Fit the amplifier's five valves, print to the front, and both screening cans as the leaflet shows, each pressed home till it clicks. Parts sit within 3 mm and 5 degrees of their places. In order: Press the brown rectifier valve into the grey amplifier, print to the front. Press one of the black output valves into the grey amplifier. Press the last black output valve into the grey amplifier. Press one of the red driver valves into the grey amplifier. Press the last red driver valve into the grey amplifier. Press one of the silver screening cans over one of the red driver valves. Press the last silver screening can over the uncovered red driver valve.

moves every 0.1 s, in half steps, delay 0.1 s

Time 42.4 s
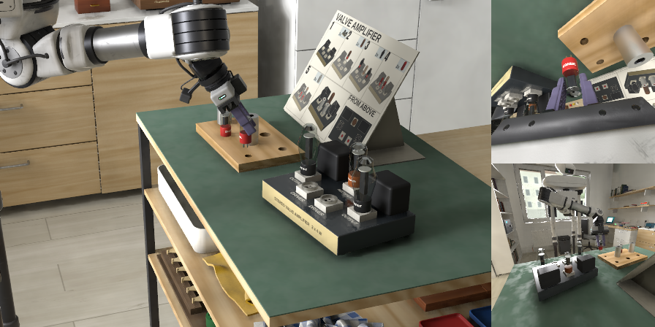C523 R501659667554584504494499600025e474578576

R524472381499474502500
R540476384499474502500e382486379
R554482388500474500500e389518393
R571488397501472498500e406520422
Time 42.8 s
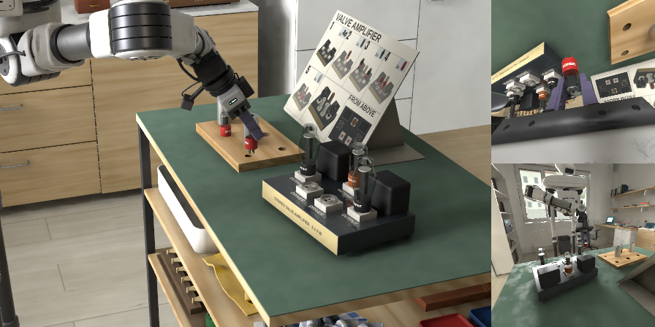C523 R507653643552584514475499597025e450575550

R582494405498472499500e433506452
R589504418498474499500
R590514433498476499500
R572524454498480499500
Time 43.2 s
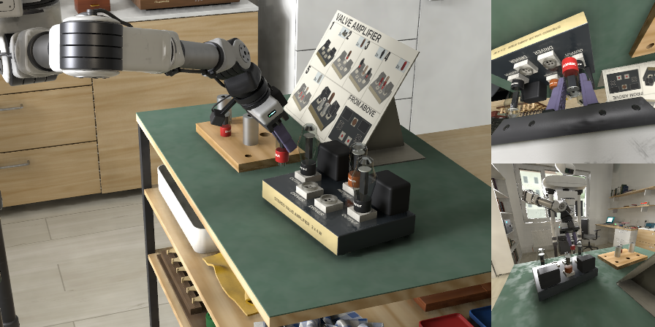C523 R525653625548584524457499590025e442578543

R546530474498486499500
R521522491
R506508500500498500500
R500500500
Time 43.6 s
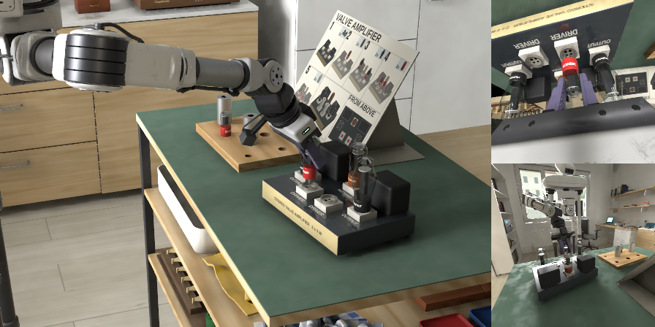C523 R533658620547584528450499587025e444582544

hold
hold
R500502500
R502506501
R502508501
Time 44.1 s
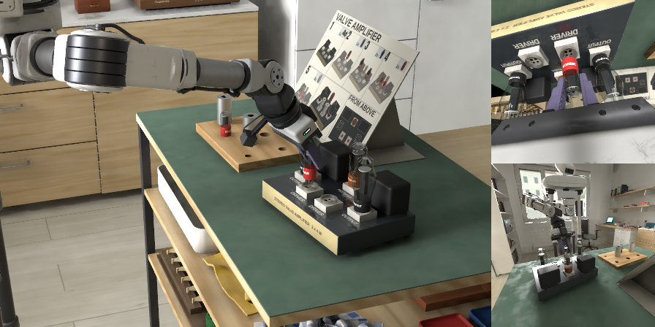C523 R533658620547584528450499587025e444582544

R499510502
R499510502
R500512500
R501512498
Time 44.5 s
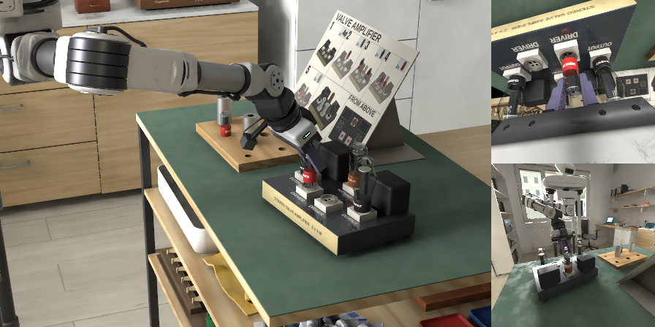C523 R533660620547584528450499587025e444583544

R500512500
R500512500
R500512500
R500510500
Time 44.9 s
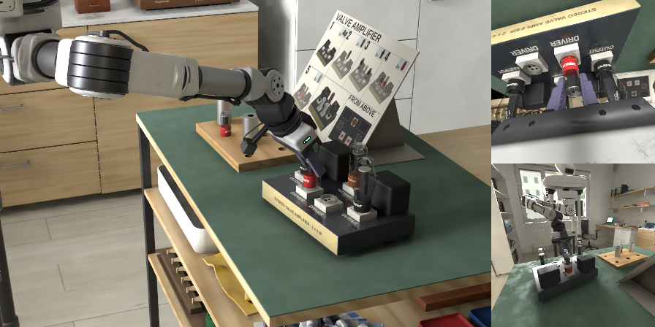C523 R533663620546584528450499587025e445585544

R500510500
hold
hold
R500502500
R500498500
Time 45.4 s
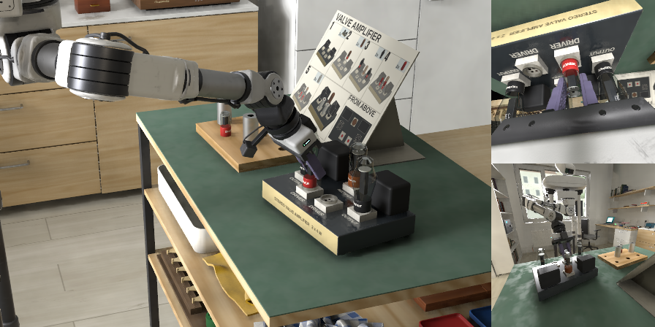C523 R533663620547584528450499586025e445585544

R500496500
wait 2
R500500500500500500516
R500502500
hold
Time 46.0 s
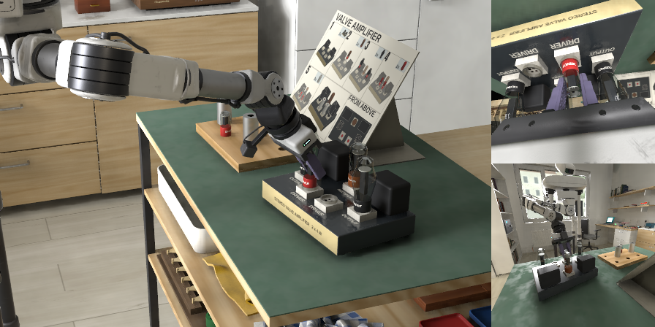C523 R533663620547584528450499586027e445585543

hold
hold
hold
hold
R491480495
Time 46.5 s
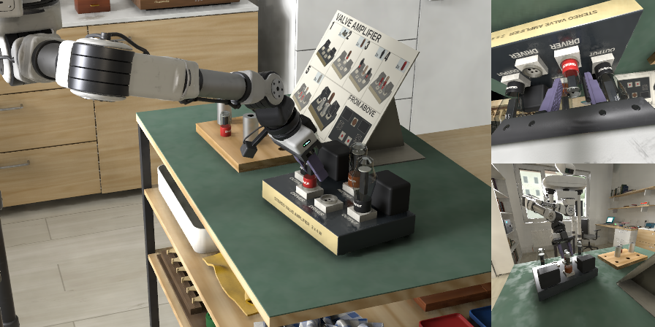C523 R533664620546584528450499586041e445585544

R479456490
R469438489500498500500
R461434503500492500500
R452450540500480500500
